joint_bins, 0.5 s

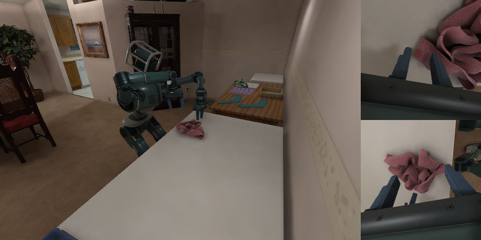R joints 136 35 -108 116 -61 81 -23, 375 -105 1004, 16 2 -99, -98 -12 -16, 80. L joints 104 31 -105 99 101 -81 47, 456 107 849, 0 0 -100, -32 -95 0, 34. Torso joints 262. Base. Camera 908 -965 1422, -45 77 -46, 87 50 -2

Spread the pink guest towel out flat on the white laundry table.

128 128 128 128 128 128 128 185 114 125 123 128 115 139 111 78 128 128 128 128
